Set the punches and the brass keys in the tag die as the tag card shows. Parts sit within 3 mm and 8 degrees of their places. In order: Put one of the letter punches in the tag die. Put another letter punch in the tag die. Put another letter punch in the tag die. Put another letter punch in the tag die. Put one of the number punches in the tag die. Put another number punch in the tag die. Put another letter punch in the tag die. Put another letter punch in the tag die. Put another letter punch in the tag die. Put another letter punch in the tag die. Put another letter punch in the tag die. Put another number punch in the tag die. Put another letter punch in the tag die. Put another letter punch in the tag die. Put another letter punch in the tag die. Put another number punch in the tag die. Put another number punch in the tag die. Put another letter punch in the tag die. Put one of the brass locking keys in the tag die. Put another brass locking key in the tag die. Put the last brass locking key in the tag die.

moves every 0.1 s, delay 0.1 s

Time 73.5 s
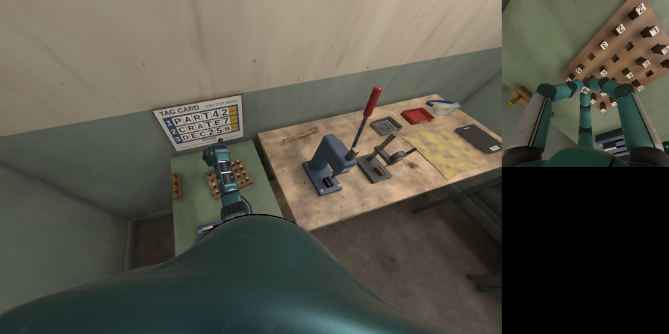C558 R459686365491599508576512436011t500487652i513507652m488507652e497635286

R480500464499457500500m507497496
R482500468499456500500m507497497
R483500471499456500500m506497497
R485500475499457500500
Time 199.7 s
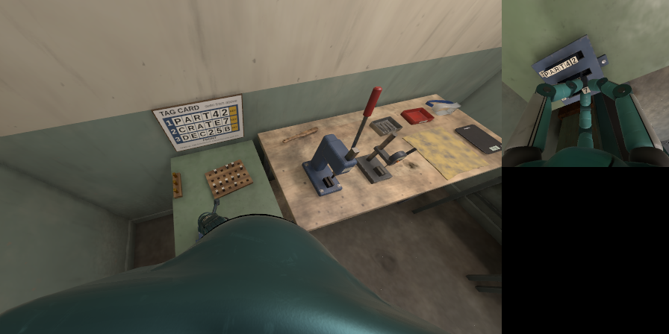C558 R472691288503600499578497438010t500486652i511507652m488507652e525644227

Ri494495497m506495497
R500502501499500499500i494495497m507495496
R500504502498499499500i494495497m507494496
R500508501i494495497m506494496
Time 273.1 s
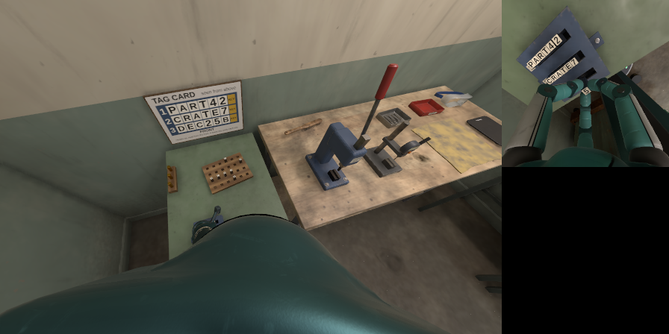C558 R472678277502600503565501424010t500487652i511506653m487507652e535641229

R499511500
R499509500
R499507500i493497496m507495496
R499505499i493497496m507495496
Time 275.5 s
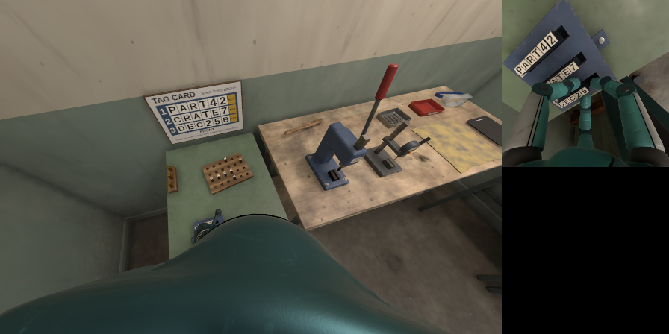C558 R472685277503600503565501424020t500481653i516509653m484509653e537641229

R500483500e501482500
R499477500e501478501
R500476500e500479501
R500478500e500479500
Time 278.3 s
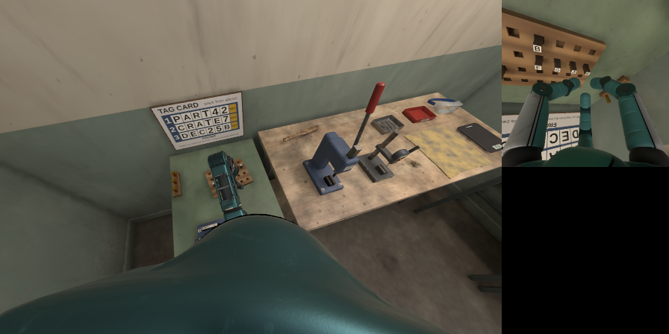C558 R471683350457589514411461476020t500481653i516509653m484509653e500641274

R518514526485534494500
R518512517484530492500
R517510508484525491500
R517507501485520490500
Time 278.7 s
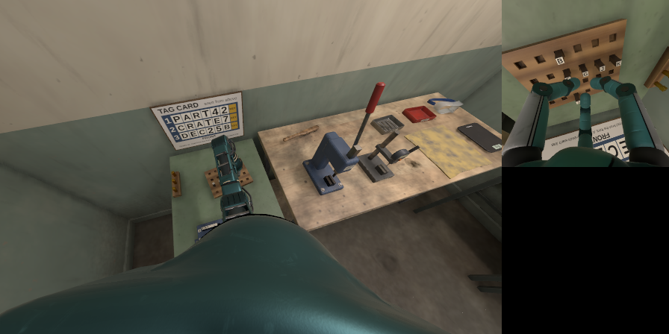C558 R479689360472596509409471530020t500481653i516509653m484509653e496629294

R516505494486516490500
R514503489487513491500
R511503487490510493500
R508503488492507495500
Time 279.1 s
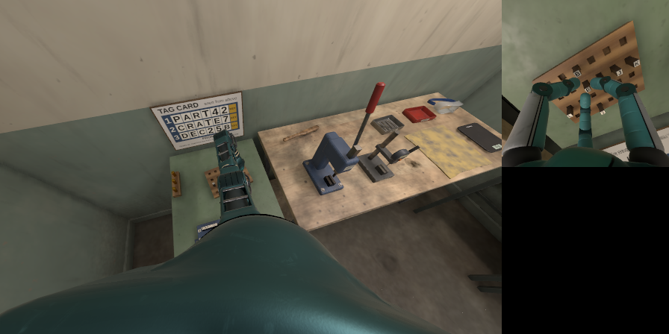C558 R486691356487599493417493556020t500481653i516509653m484509653e495616308

R505504492496504497500
R503504496499503498500
hold
hold
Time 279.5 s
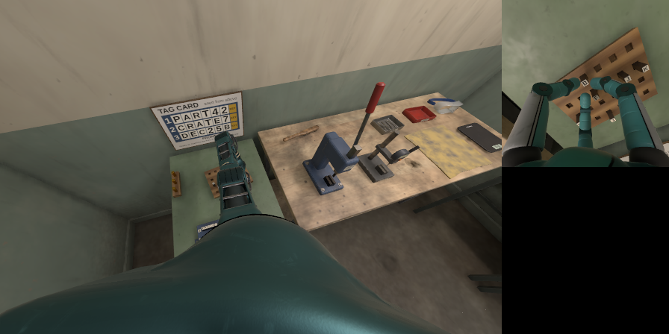C558 R488693354490599490420498560020t500481653i516509653m484509653e494615309

R500500500
hold
R500501500
R500504500502500501500
R500506501503500501500
R500509500503501501500
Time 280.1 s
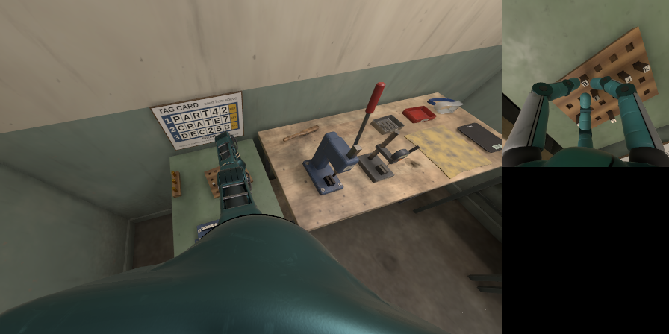C558 R488693354490599491420497560020t500481653i516509653m484509653e495616308

R500510500
R500510500501500500500
R500508501t500503500i497498500m503498500
R500505501t500505500i495497500m505497500
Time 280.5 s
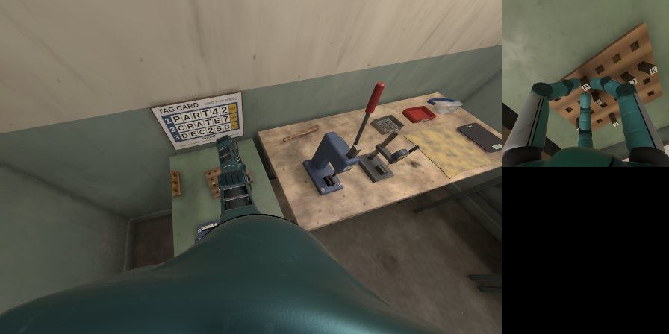C558 R488698354489599494420494560020t500481653i516509653m484509653e495616308

R500503501t500505500
Rt500505500i495497500m505497500
Rt500501499i498499499m502499499
Rt500504497i494496496m506497496
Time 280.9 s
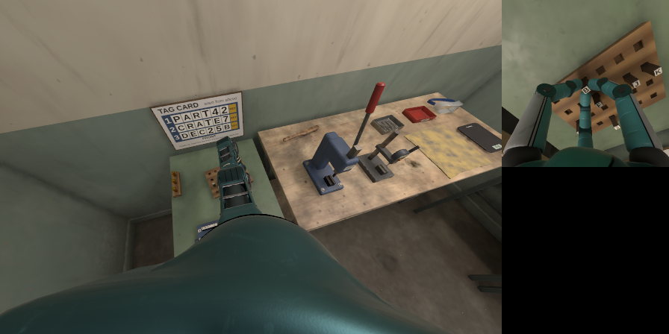C558 R488699354489599495420494560012t500486653i512507654m487507653e495615309

Rt500507496i490494494m510494494
R500499500t500509496i489494494m511494494
R500495500t500507497i491495495m510494495
R500490500m509495495
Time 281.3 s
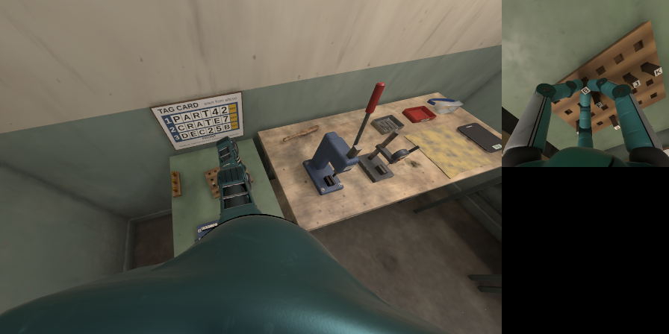C558 R488699354489599495420494560010t500487652i511506652m488507652e495616308

R500483500497499500500t500506498i492496496m508495496
R499477501494496500500t500505498i493496496
R494473508494491502500m508495496
R488475515498485507500m507495496
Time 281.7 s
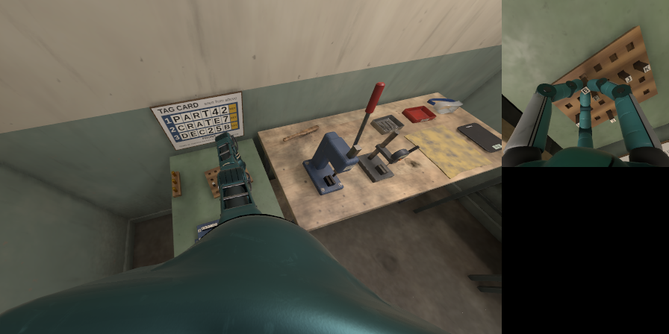C558 R487691355489599489418497557010t500486652i511506652m488507652e494612312

R482483519505479512500
R478492518512476515500
R477494511516472516500
R478492503518468515500
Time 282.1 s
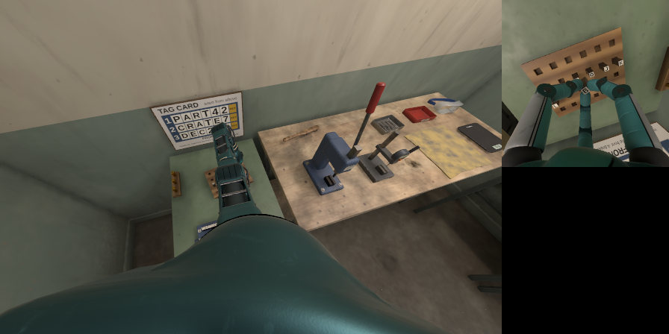C558 R480684362477597491407481532010t500486652i511506652m488507652e494614309

R481491493518465512500i494497496
R484490484517463509500i494497497
R488489475516462506500m507495496
R491490467516461502500
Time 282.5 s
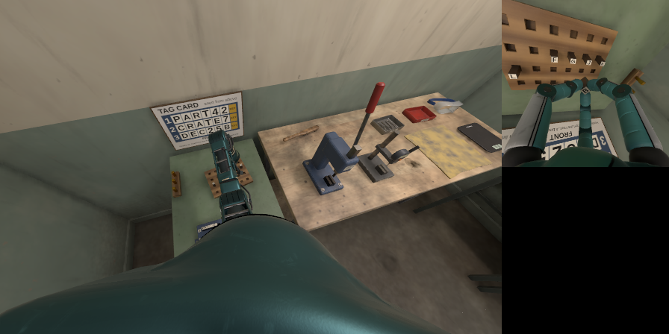C558 R470680358460592499413462468010t500486652i511506652m488507652e497633288

R495492459516461499500
R498494452515462496500
R501497448514463494500
R503500447512465492500
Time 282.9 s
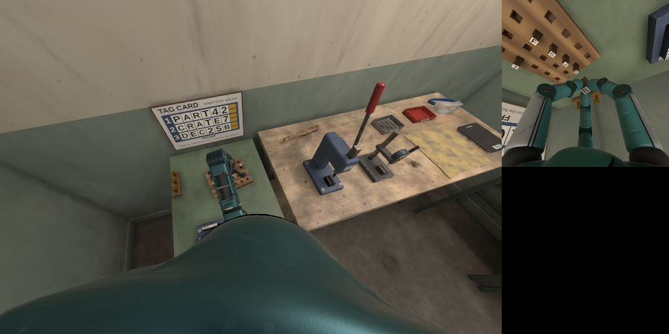C558 R469677342464593498442475423010t500486652i511506652m488507652e501642271

R504502446510467491500
R504503445508468491500
R505504446506470491500
R505505448504471491500
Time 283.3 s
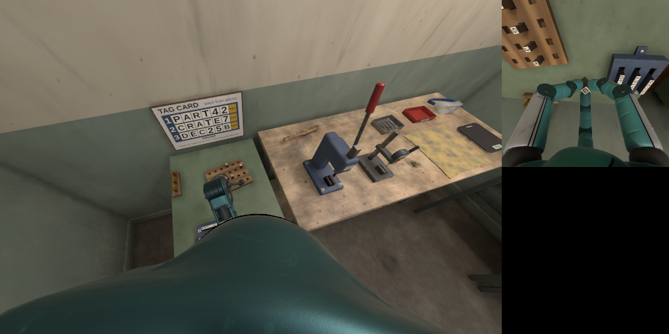C558 R471677319478597498486495401010t500486652i511506652m488507652e509647248

R504506452503472491500
R503507456502474492500
R503507461501476493500
R503507465501478494500
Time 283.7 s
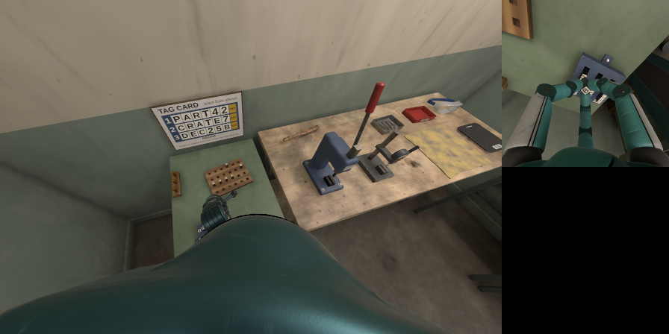C558 R473680295494600498532500405010t500486652i511506652m488507652e523644230

R502508469501480495500
R501508473501482496500
R500508480501485497500
R500508485500487497500
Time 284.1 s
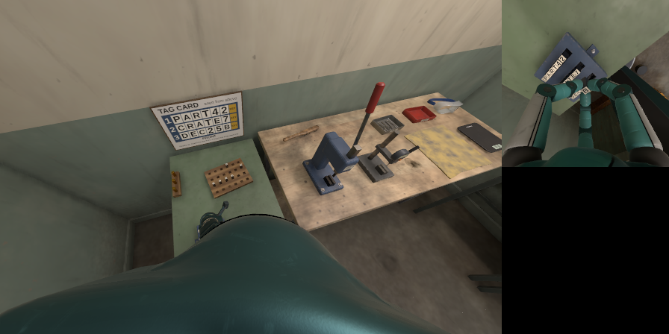C558 R474684282502600500558499419010t500486652i511506652m488507652e533642226

R500508489500491498500
R499507494500495499500
R500505497
hold
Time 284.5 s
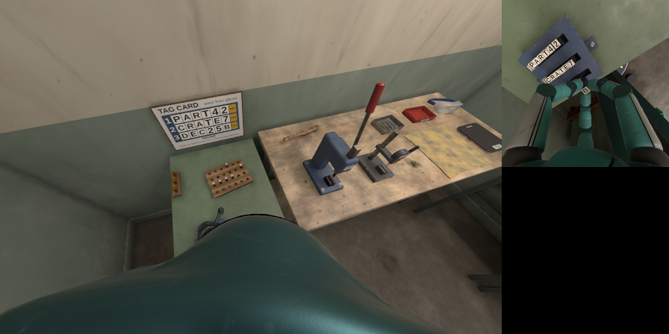C558 R474687278505600501568497426010t500486652i511506652m488507652e535641226

hold
R501500500500501501500
R502503501498504505500
R504506501496507508500
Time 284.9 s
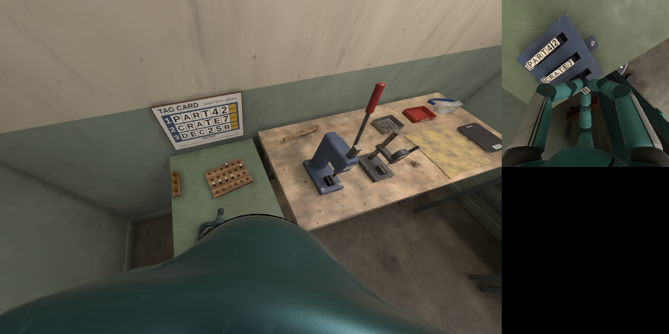C558 R475687278504600501567498426010t500486652i511506652m488507652e536640225

R503509501
R501512500
R499513500501499500500
R499512500
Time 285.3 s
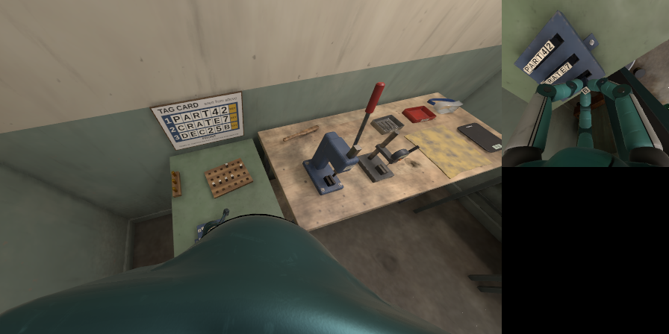C558 R475692279497600497563500422010t500486652i511506652m488507652e535639221

R499511500501499500500
R499509499501498499500
R499507499
R498505500500498500500
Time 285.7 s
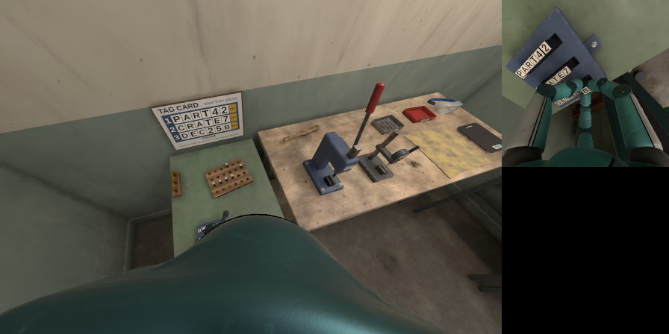C558 R475696278498600499565500424010t500486652i511506652m488507652e536639221

R498504500500499500500
R499503500
hold
hold
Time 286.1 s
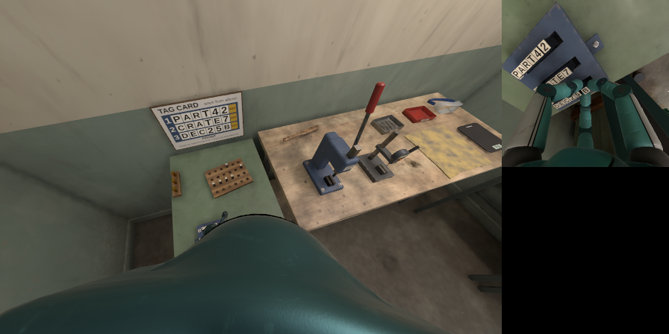C558 R474698278498600499565500424010t500486652i511506652m488507652e536639222

Ri494497497m507495496
Rm507495496
Rt500504498i496498498m505496497
Rt500501499i499499499m502499499
Rt500499500i501500500m499500500
Rt500499500i501501500m499501500
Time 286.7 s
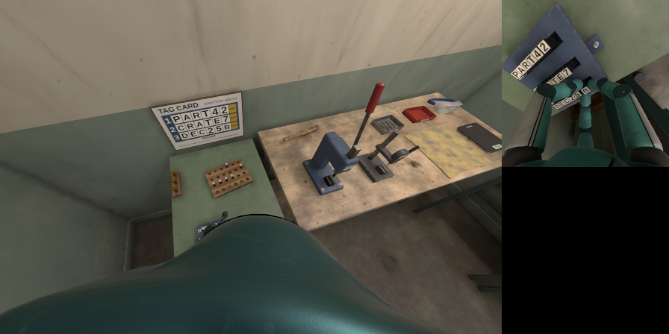C558 R474698278498600499565500424011t500486652i512507652m487507652e536639221

Rt500498500i502501500m498501500
Rt500497500i502501500m498501500
Rt500497500i503502500m498501500
Ri502501500
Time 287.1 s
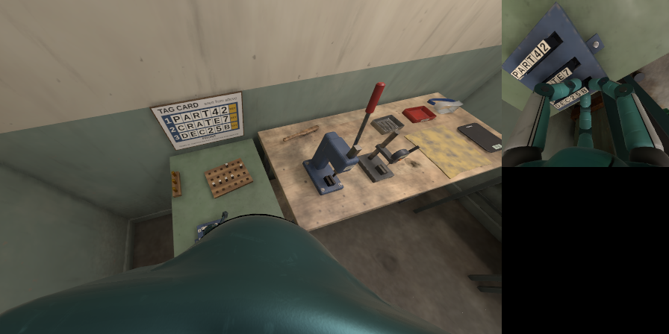C558 R474698278498600499565500424016t500483652i513508652m485509653e536639221

Ri502501500
R500495500
R500489500500501500500
R500481500499504500500
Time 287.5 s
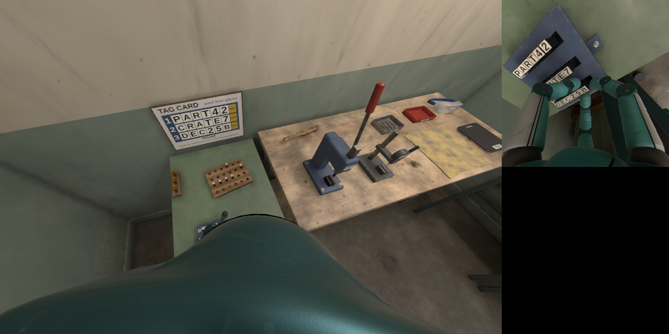C558 R474696278498600499565500424019t500482652i516509652m484509653e536639222

R500476500499508500500
R498479501500518500500
R497486503500530499500
R494492506500538499500
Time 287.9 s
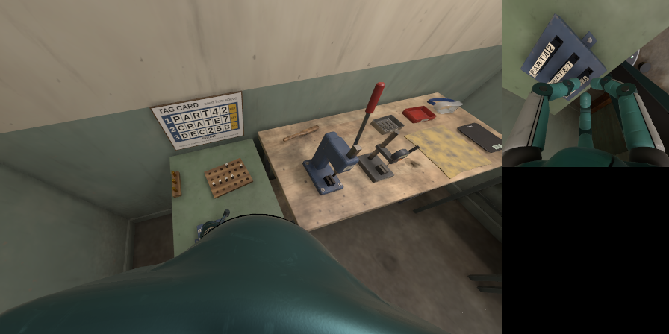C558 R474687279498600499542500409020t500482652i516509652m484509653e536641227

R491496509501542499500t500498500i502501500m498501500
R488498511500544498500
R486499512500544498500
R485498513501543500500
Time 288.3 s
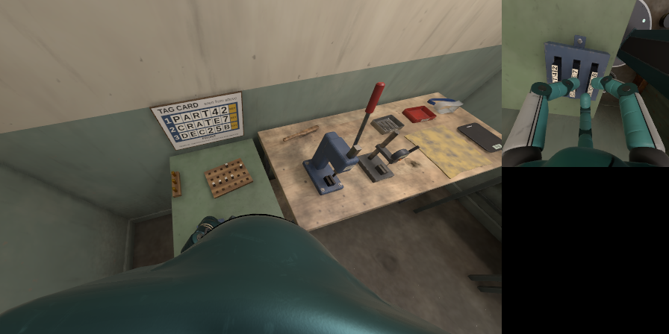C558 R469686283499600500478500402023t500480652i517510652m483510653e524645238

R484497515502541503500
R482497518505538511500
R480497520510535519500
R480497521509534524500
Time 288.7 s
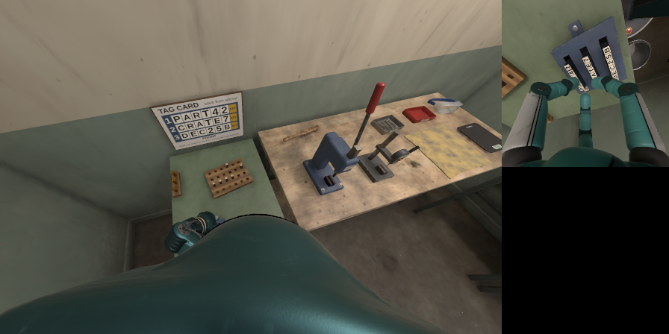C558 R463685290489599509433499426024t500480652i518510653m482510653e514647243

R479496522505534526500
R479496521501534526500
R480497519497534526500
R482498518494535526500
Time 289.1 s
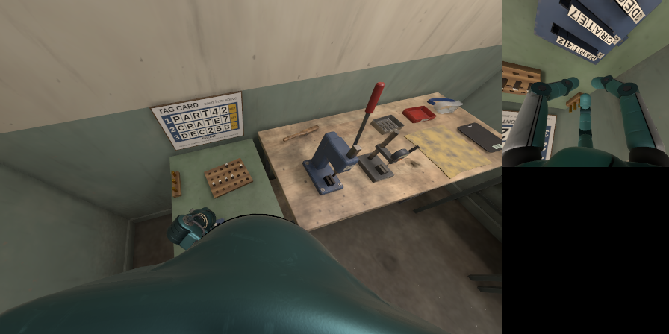C558 R451683300459587529410466474024t500480652i518510653m482510653e511647244

R483498518491535525500
R484497516488534524500
R485497515486534523500
R485497516484535521500
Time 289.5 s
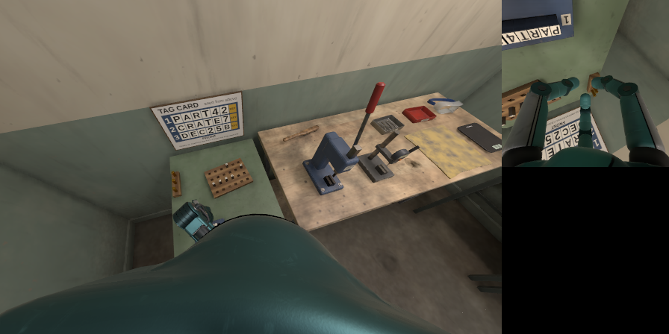C558 R444682307449576539424438521024t500480652i518510653m482510653e508647246

R484498516482534519500
R483497516480534517500
R483497517478533515500
R482496518475533512500
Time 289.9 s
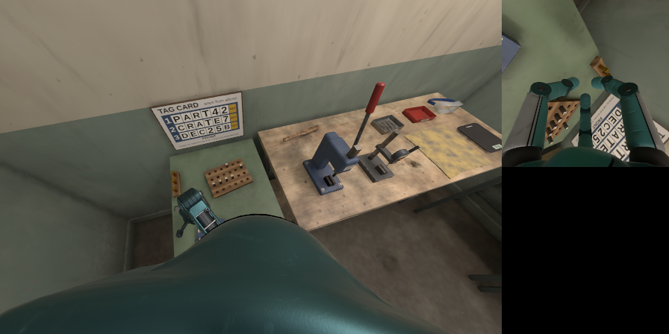C558 R436681315451575544473438574024t500480652i518510653m482510653e501645255

R480495520473532508500
R477495523472531503500
R474495526471529498500
R475496525475522492500
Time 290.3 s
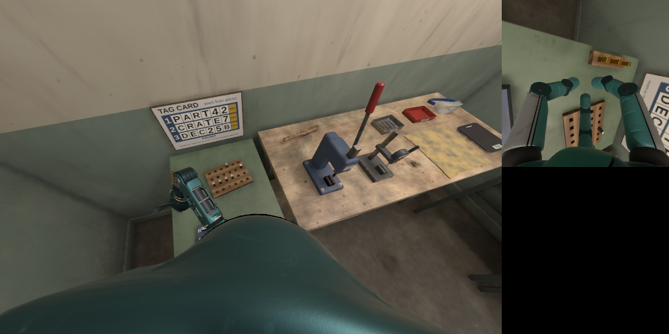C558 R428679323463587533512469594024t500480652i518510653m482510653e492642268

R478496522480514488500
R480496519483510487500
R482496518486510489500
R483496516490513492500
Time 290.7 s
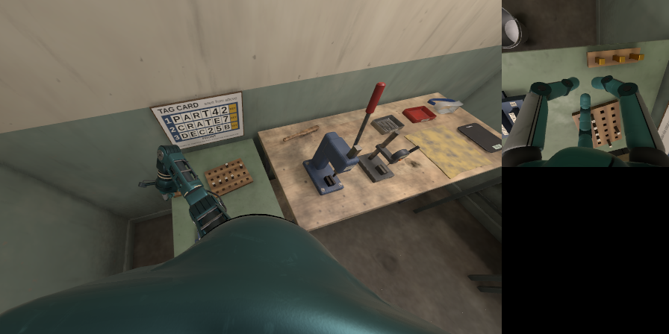C558 R418677333487599509533496594024t500480652i518510653m482510653e472621293

R484497515495517497500
R486498513499518500500
R489498511501516501500
R491498509501512501500
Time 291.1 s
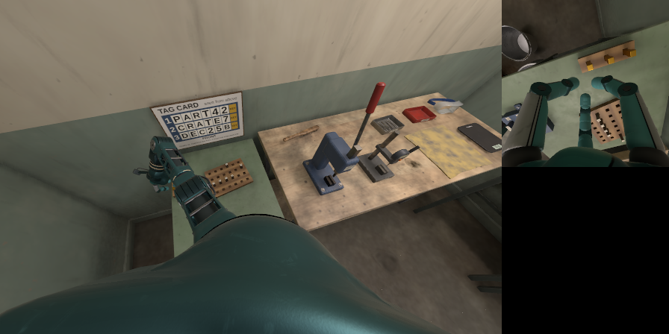C558 R412676338492599507553499585024t500480652i518510653m482510653e468612298

R493499507501509500500
R495500505501506500500
hold
hold
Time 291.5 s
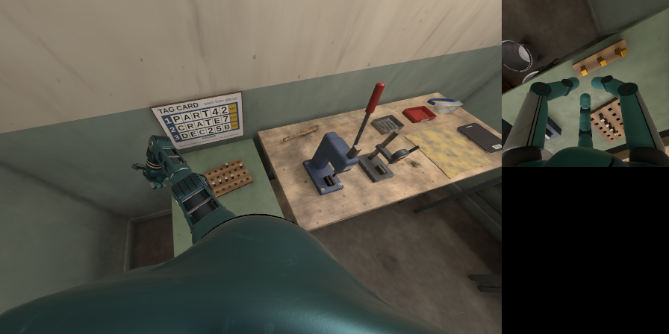C558 R409676341493599509563498578024t500480652i518510653m482510653e466610299

hold
hold
R500504500e500504501
R500511500e500511501
R500519500e500517501
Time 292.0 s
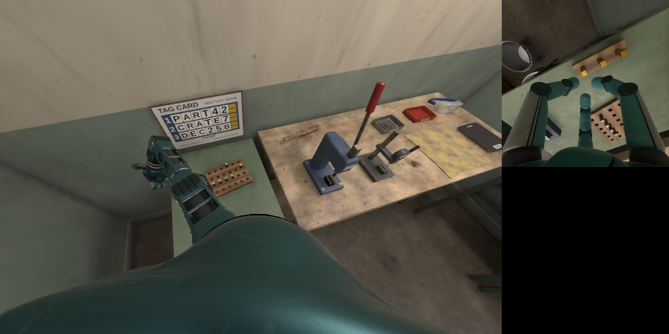C558 R409676341492599509563498578024t500480652i518510653m482510653e466610299

R500524500e500519501
R500524500e500519501
R500520500e500519501
R500513500e501520500
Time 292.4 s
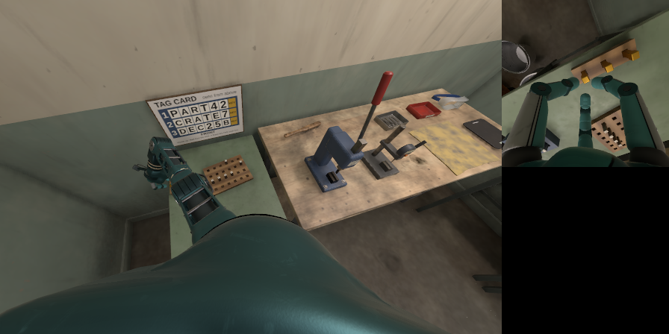C558 R409678341493599509563498578024t500480652i518510653m482510653e466609299

Re501514500
hold
hold
hold
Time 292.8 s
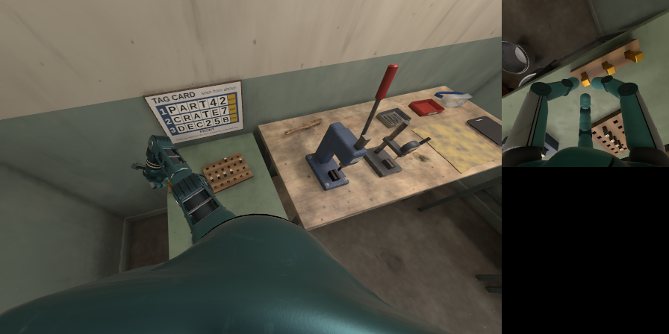C558 R409676341492599509563498578024t500480652i518510653m482510653e466610299

hold
R500504501
R500507501499500501500
R500509501
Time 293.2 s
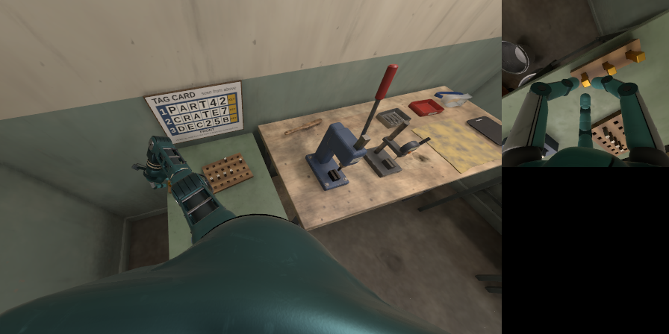C558 R409678341492599508563498578024t500480652i518510653m482510653e466609300

R500510501
R500509500
R500508500t500503500i497499500m503498500
R500505500t500505500i496497500m505497500
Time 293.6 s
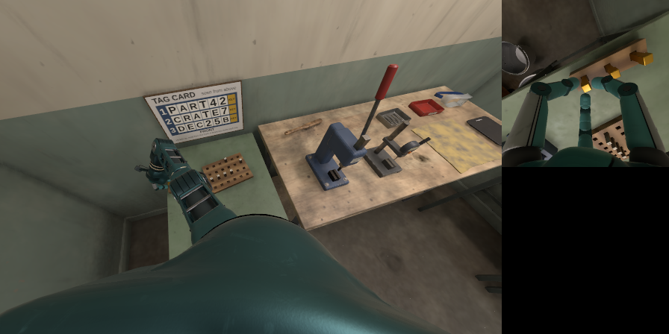C558 R409682341492599508563499578023t500480652i517510653m483510653e465607301

R500503500t500505500
Rt500505500i495497500m505497500
Rt500501500i495497500m505497500
Rt500503499i496498498m504498498
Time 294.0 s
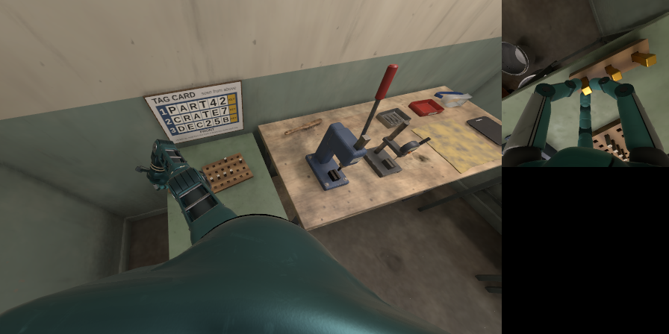C558 R409682342492599508563499578015t500485653i514508653m487508653e465606301

Rt500506497i493496495m508495495
Rt500510495i489494493m512493492
Rm511493493
R500499500t500508496i491494495m510494494
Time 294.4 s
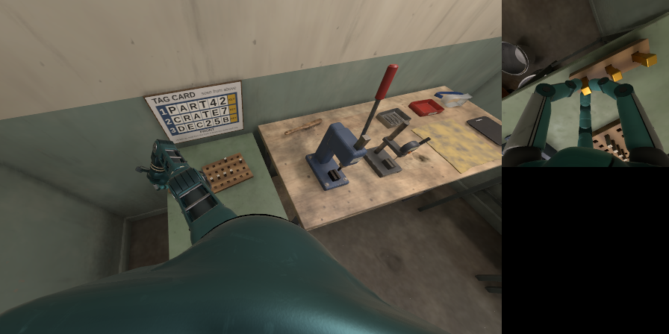C558 R409682341492599508563499578012t500485652i513507652m488507652e465606301

R500495500i492495495m509495495
R500490500
R500482500t500507497i493495496m508495495
R501475500500501500500
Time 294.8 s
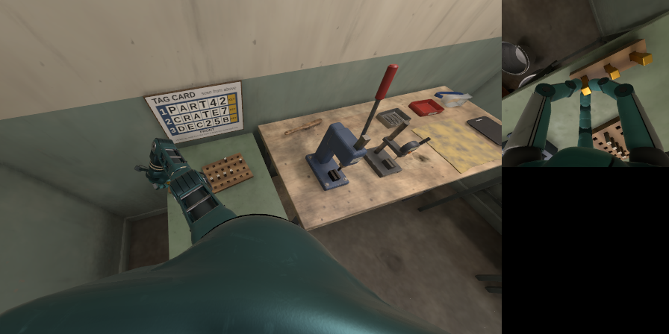C558 R409678342491599508563499578012t500485652i513507652m488507652e466609300

R505470496500504500500
R511468492500508500500i493495497m508495496
R521478485500515499500i494496497
R530490479499521499500i494495497m507495496
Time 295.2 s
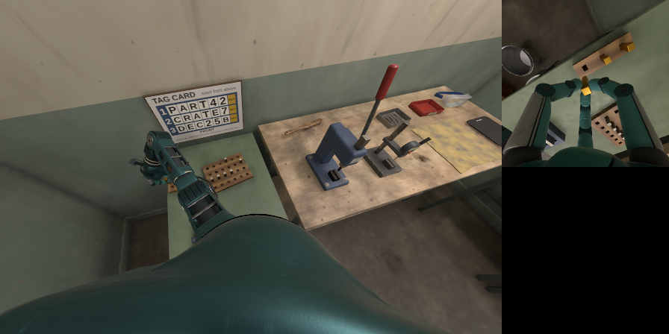C558 R413667339492599509569499572013t500485652i513507652m488507652e469615296

R535496475499525500500
R540499471499529500500
R544500468499533499500
R544500468499534499500
